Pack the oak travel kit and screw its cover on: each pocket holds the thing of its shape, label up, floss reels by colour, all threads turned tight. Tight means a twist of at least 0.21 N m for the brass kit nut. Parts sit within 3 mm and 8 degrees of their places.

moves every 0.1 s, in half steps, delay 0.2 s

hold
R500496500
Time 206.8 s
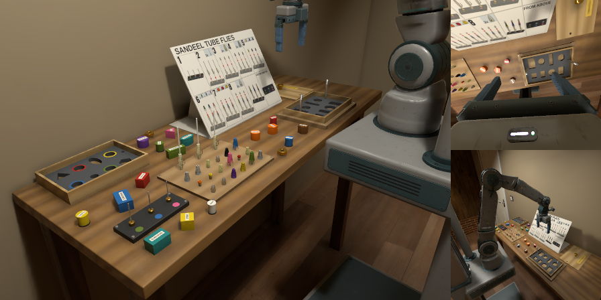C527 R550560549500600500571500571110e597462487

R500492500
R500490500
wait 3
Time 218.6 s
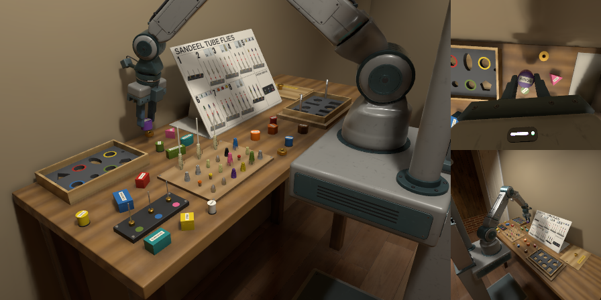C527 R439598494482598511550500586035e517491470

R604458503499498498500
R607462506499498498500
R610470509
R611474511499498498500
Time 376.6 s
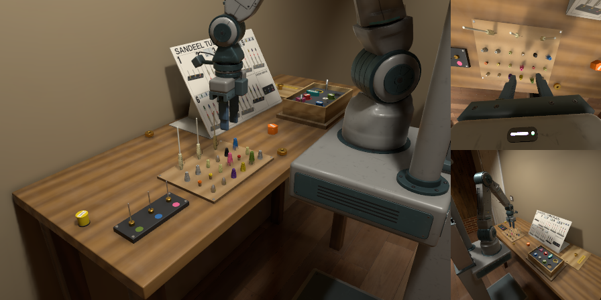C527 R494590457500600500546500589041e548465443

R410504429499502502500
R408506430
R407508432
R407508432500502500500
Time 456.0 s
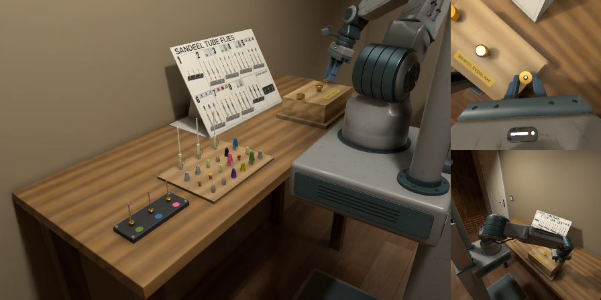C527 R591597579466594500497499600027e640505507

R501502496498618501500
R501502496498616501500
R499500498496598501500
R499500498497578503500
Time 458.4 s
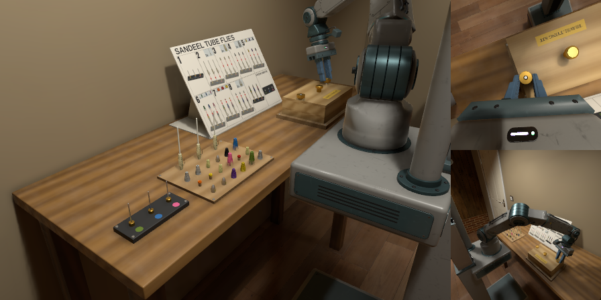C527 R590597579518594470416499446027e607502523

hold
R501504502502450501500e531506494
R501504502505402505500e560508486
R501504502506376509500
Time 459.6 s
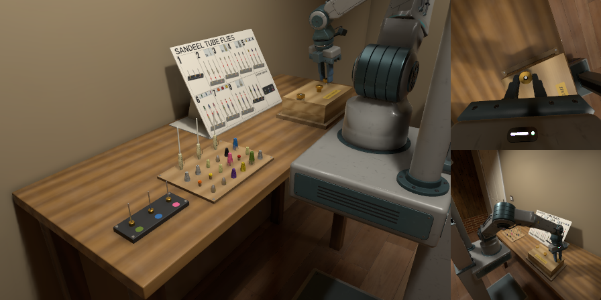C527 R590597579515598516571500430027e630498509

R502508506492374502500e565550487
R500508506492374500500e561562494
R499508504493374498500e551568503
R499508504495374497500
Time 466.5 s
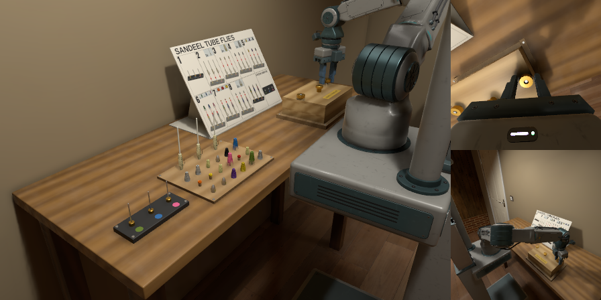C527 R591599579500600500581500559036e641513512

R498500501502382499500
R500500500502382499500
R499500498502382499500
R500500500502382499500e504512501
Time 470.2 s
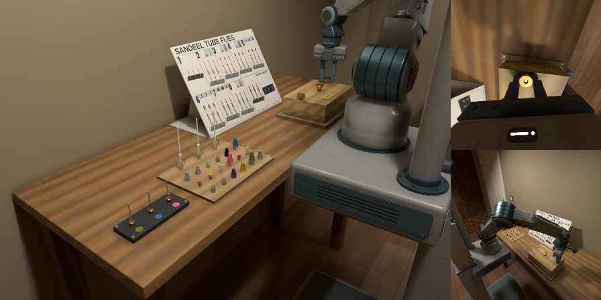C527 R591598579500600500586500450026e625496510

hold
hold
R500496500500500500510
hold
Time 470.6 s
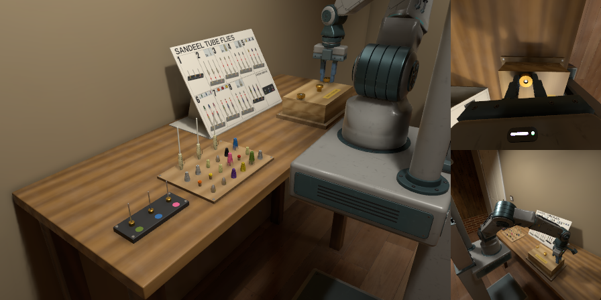C527 R591598579500600500585500447026e625496510

hold
hold
R501502498500476500500
R499500498500434500500
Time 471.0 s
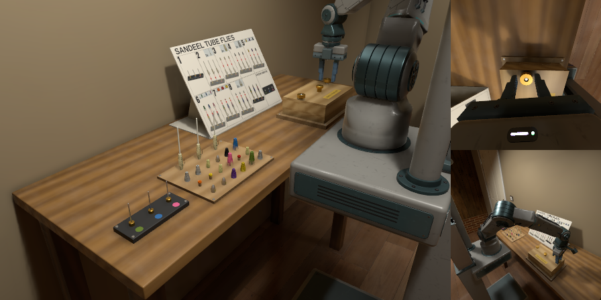C527 R591598579500600500585500447036e625496510

R499500498500400500500
R500500500500386500500
R500502500502384499500
R500502500502384499500
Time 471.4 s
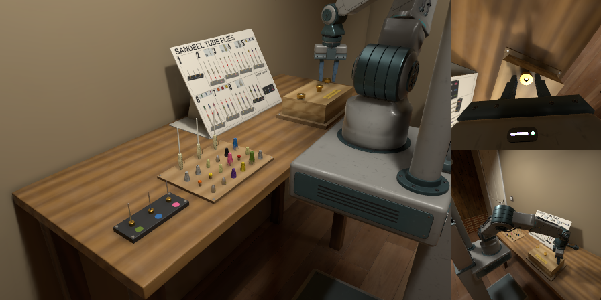C527 R591598579500600500600500493036e629499510

R499502498500384500500
R500500500500386500500
R498500501502386499500
R499500498502384499500
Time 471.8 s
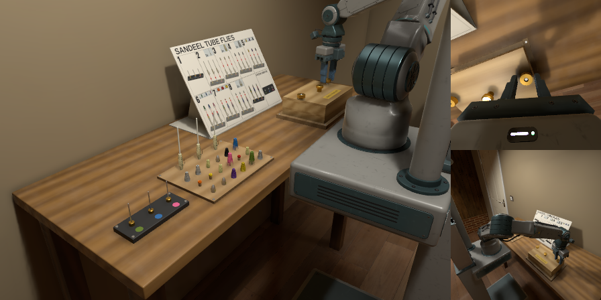C527 R591598579499600500566501575036e638508511

R499500498502384499500
R500500500500386500500
R498500501502386499500
R498502501502384499500
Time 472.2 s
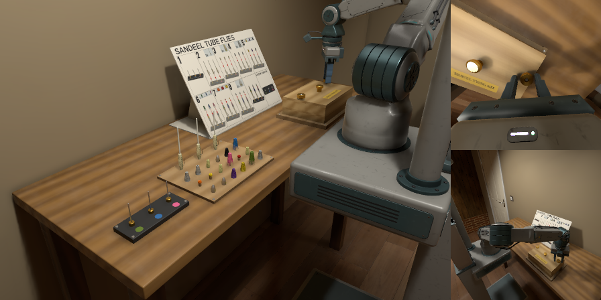C527 R591598579499600500501500600036e641513511

R499502498502384499500
R500500500501386498500
R499500498501386498500
R499500498500384500500e502506499
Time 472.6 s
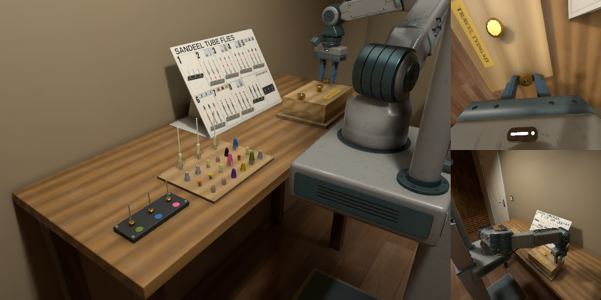C527 R591598579499600500429499570036e645519512

R499500498500384500500e500500500
R500500500500384500500
R500500500500410500500
R502502501500452500500
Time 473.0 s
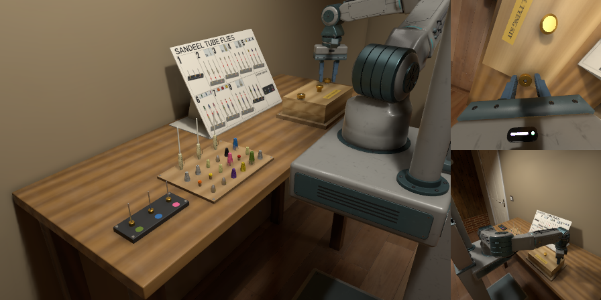C527 R591598579500600500401500486036e646522512

R500500500
hold
hold
R501500502
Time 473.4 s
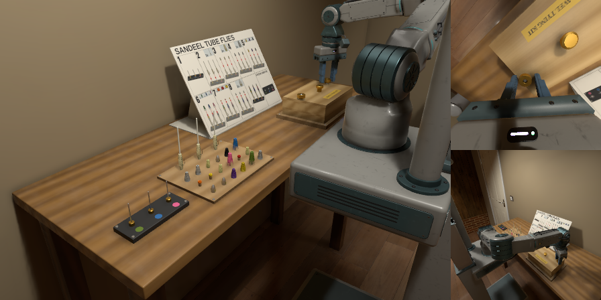C527 R591598579500600500406500466036e646524512

R502502501500500500464
R502502501
hold
hold
R500502500500508500500
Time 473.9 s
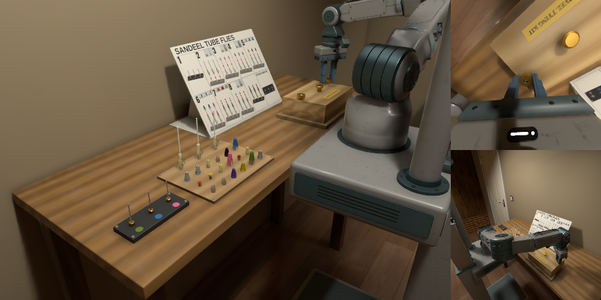C527 R591598579500600500406500466027e646524512

R500502500500546500500
R500500500500590500500
R500500500500614500500
R500500500500618500500
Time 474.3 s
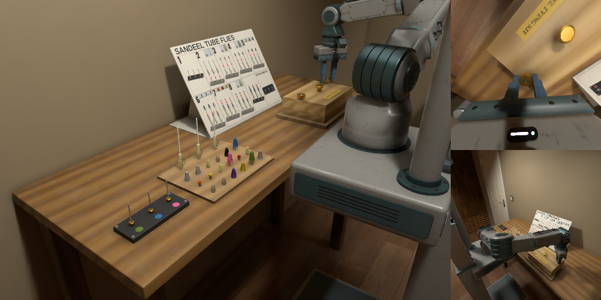C527 R591598579500600500401500485027e646523512

R500500500498618501500
R500500500498618501500
R500500500500618500500
R500500500500618500500
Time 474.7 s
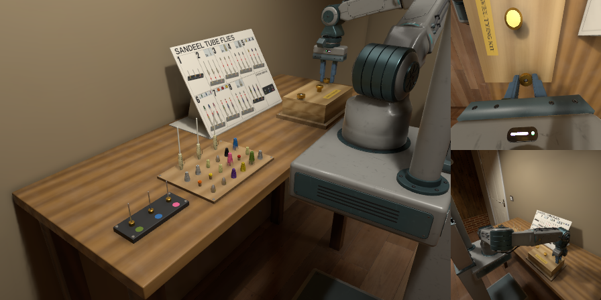C527 R591598579499600499429500571027e642515512

R502500499500618500500
R502500499498620501500
R502500499498620501500
R502498499498618501500
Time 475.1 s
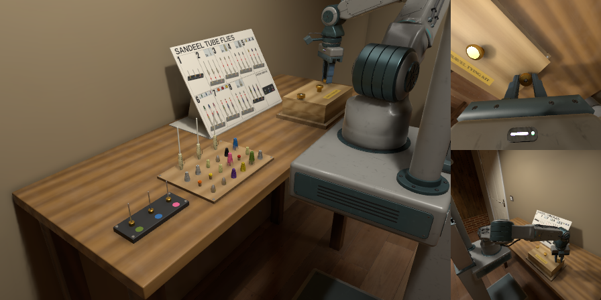C527 R591598579499600500494500600027e639510511

R502498499498618501500
R502498499498618501500
R502498499498618501500
R502498499498618501500
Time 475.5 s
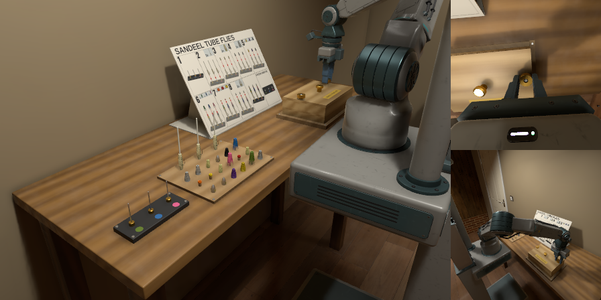C527 R591598579499600500570500572027e634504511

R499498498498618501500
R499498498498618501500e477482500
R499498498498618501500e491494498
R499496498499620502500e498498499
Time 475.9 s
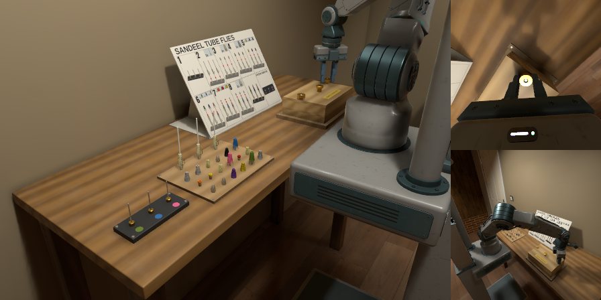C527 R591599579500600500600500497027e627497510

R499496498499620502500e499498498
R500496500498618501500e504502499
R500496500500618500500e500498500
R500496500500610500510e499496498
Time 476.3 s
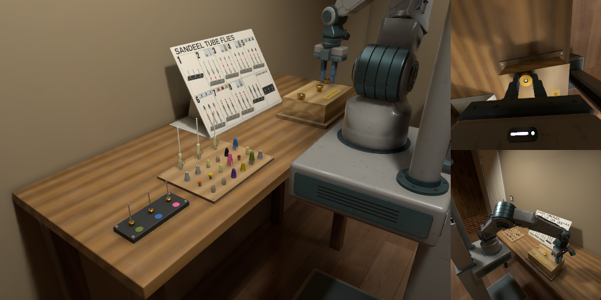C527 R591599579500600500557500418027e626497510

R498496501500572500500
R500498500500530500500
hold
R499500498500492500500
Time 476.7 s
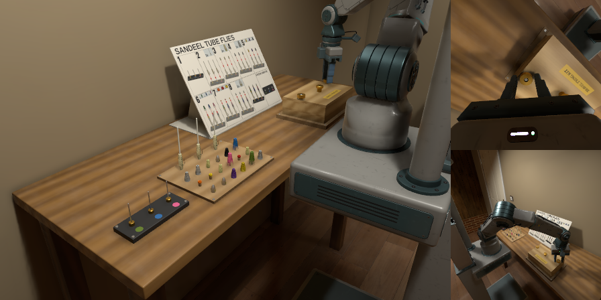C527 R591598579500600500508500400037e626496510

R499500498500454500500
R499502498500412500500
R500502500500386500500
R500502500500382500500
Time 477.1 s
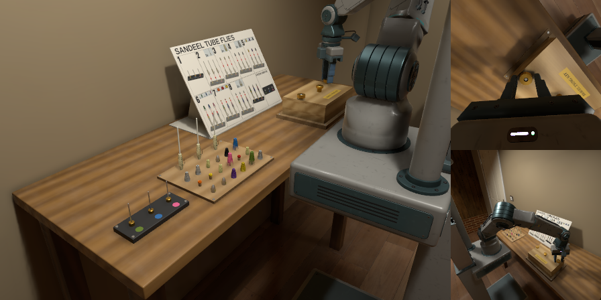C527 R591598579500600500537500407037e628498510

R500500500500382500500
R500500500500382500500
R500500500500382500500
R500502500502382499500
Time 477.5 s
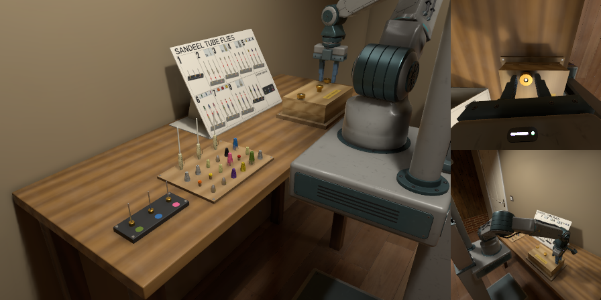C527 R591598579500600500589500455037e634503511

R499502498502382499500
R499500498500382500500
R500500500500382500500
R500502500500382500500
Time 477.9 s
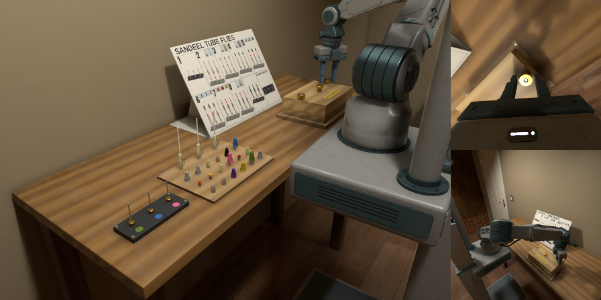C527 R591598579499600500594500535037e639510511

R500502500502380499500
R498500501502380499500
R498500501502382499500
R500500500502382499500
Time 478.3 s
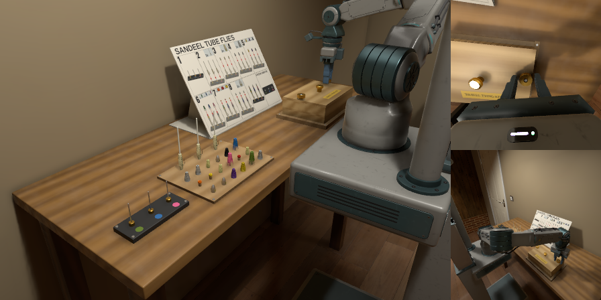C527 R591599579499600500537500593037e643517512

R500500500502382499500e504512501
R499502498502382499500
R499500498502382499500e501506502
R500500500500382500500e498496501
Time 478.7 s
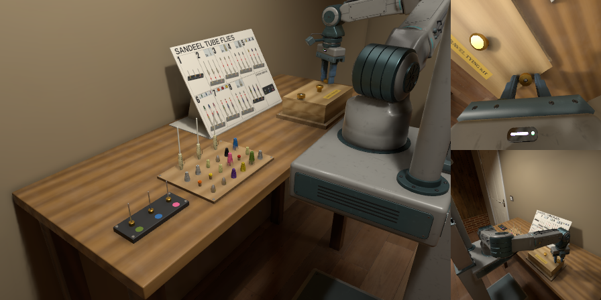C527 R591599579499600500447499585037e646522512

R501500502502382499500
R498500501502382499500e496492501
R501502498502382499500
R502500499502390499500
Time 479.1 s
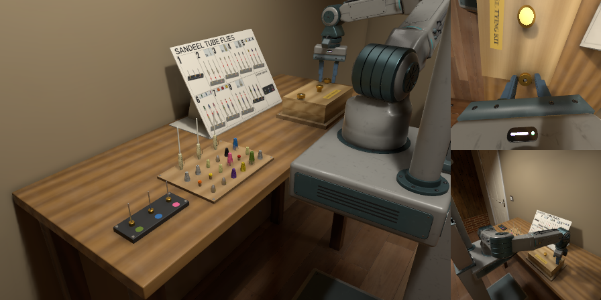C527 R591599579499600500402499518037e646522512

R500500500500428500500
R500500500500470500500
hold
hold
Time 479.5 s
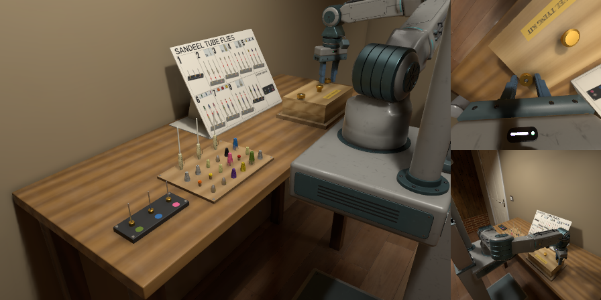C527 R591599579499600500406499467037e647524512

hold
hold
R500498500500500500463
hold
hold
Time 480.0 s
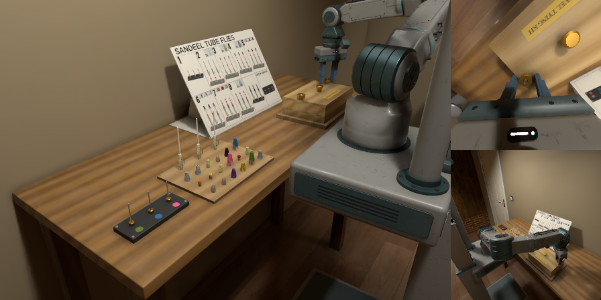C527 R591599579499600500406499466037e647524512

hold
R500500500500508500500
R500500500500546500500
R500498500500588500500
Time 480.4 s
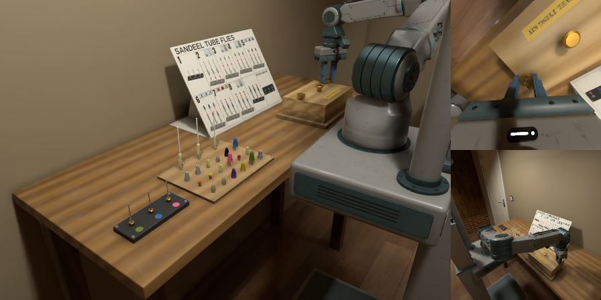C527 R591599579499600500405499468026e647524512

R500498500498612501500
R500498500498618501500
R502498499498620501500
R502498499500620500500
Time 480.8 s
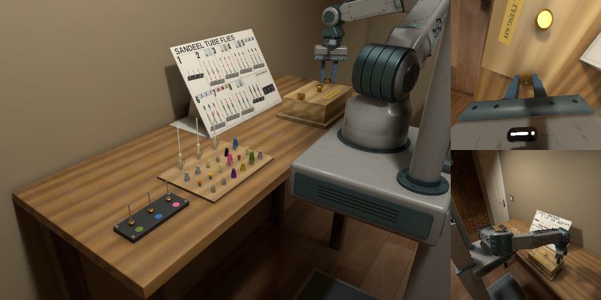C527 R591599579499600500403499526026e645520512

R502498499498618501500
R502498499498618501500
R500498500498618501500
R502498499498618499500
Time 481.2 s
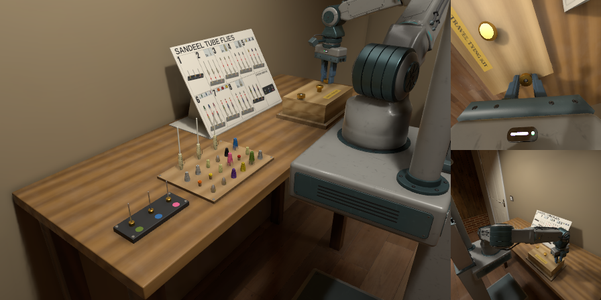C527 R591599579499600500464499593026e641512511

R502496499498618499500
R502496499498620499500
R502496499498620501500e464462497
R500496500498618501500
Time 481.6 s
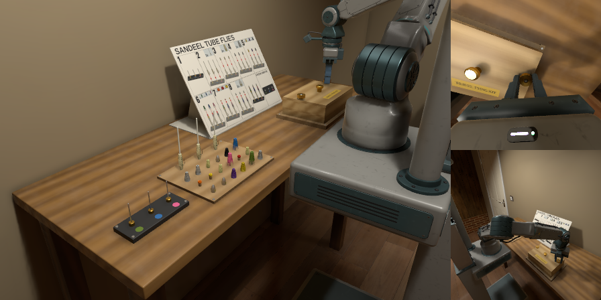C527 R591599579499600500535500594026e637507511

R500496500498618501500
R500496500498618501500
R500496500500618500500e475476499
R500496500500618500500e485486498
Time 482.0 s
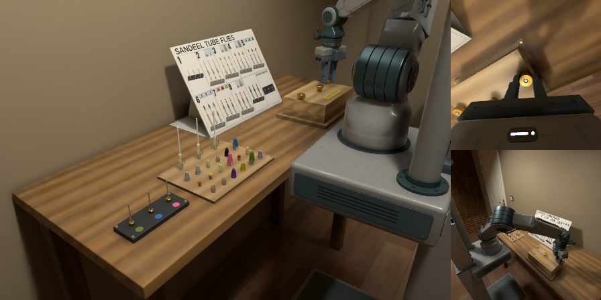C527 R591599579500600500593501537026e630500510

R500496500500620500500e496496499
R500494500498620501500e502500499
R500494500499618502500e499496498
R500494500501618502500e498496499
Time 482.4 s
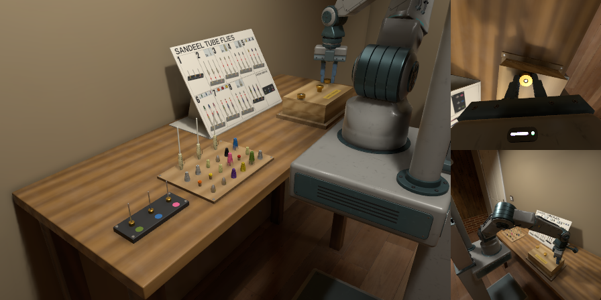C527 R591599579500600500590500456026e626497510

R500494500500618500500e499498498
R500494500500612500510e501500498
R500496500500572500500
R500498500500530500500
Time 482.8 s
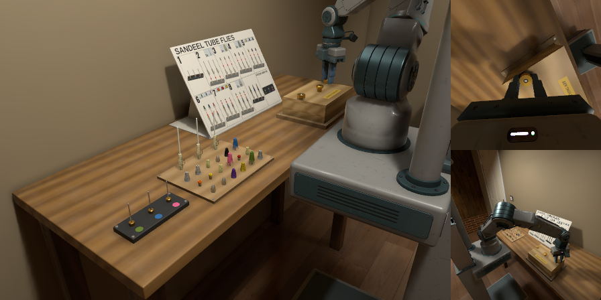C527 R591599579500600500520500402037e626497510

hold
R500502500500492500500
R501500498500454500500
R499500498500410500500
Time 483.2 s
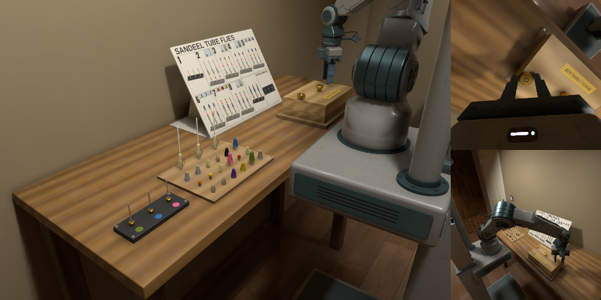C527 R591598579500600500507500400036e626496510

R499500498500386500500
R500502500500382500500
R499502498500382500500
R500502500500382500500
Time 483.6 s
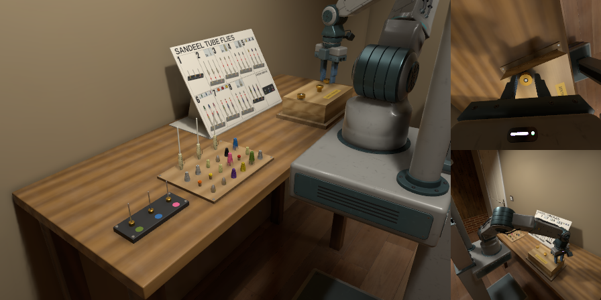C527 R591598579499600500571500429036e632502510

R500500500502382499500
R500500500502382499500
R499500498502382499500
R498502501500382500500
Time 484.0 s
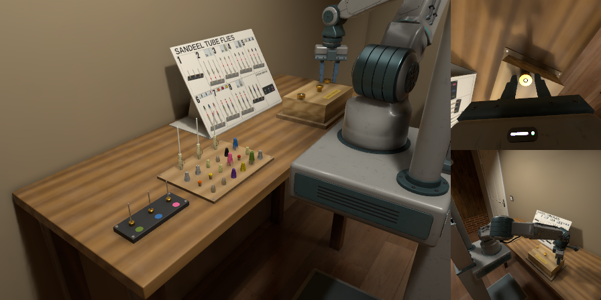C527 R591598579499600500600501505036e638509511

R498500501499382498500
R500500500501382498500
R500500500502382499500
R500502500500380500500
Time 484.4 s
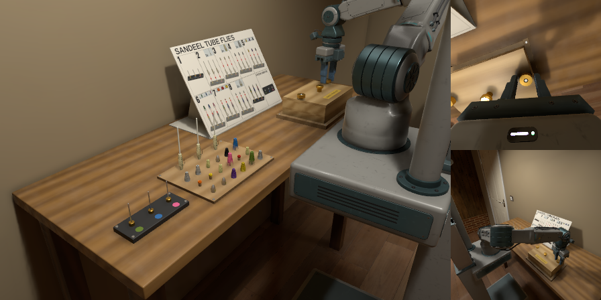C527 R591598579500600500572500570036e642514511

R500502500500380500500
R499502498502382499500
R499500498502382499500e504508501
R500500500502382499500
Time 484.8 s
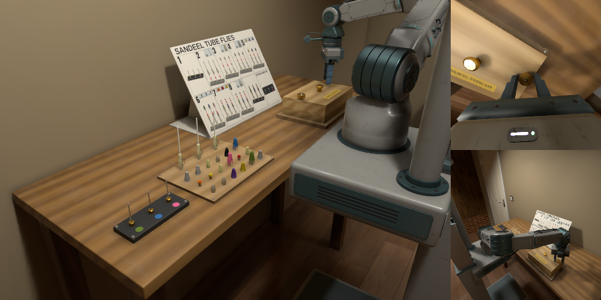C527 R591599579499600500496500600036e645520512

R499498502500382500500e498498501
R500500500500382500500e498498501
R500500500502382499500
R499500498502382499500e500498500
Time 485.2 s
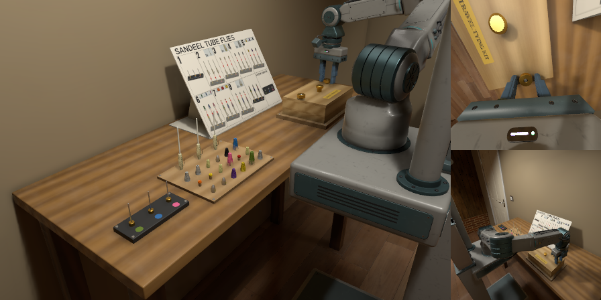C527 R591599579499600500424500565036e646522512

R502502499502382499500
R500500500502388499500
R500500500500426500500
R500500500
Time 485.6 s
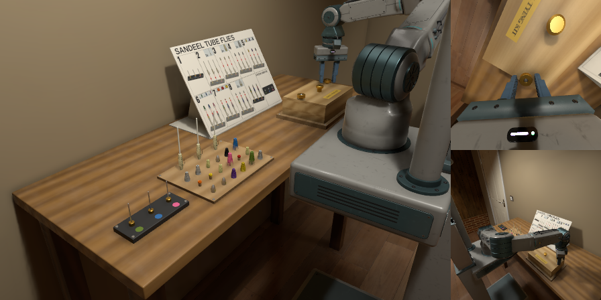C527 R591599579500600500401500488036e646522512

hold
hold
hold
R500500500500500500464
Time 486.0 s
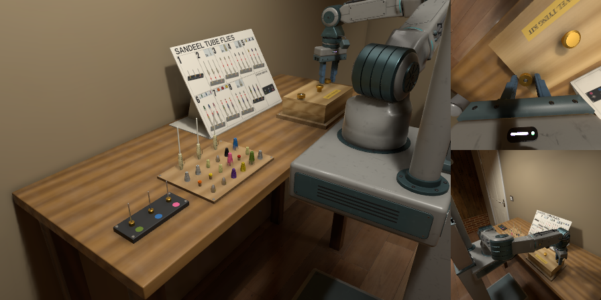C527 R591599579500600500406500466036e647524512

hold
hold
hold
R500500500500526500500
R500498500500574500500
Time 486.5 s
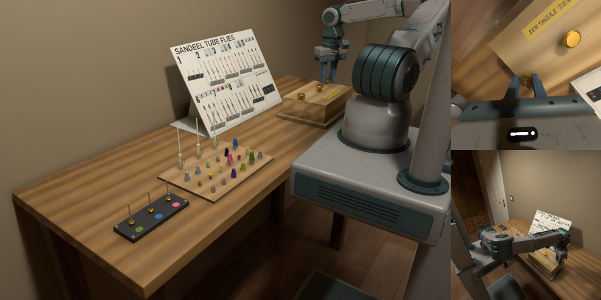C527 R591599579500600500406500466026e647524512

R500498500498612501500
R500498500498624501500
R502498499498626501500
R502498499500626500500
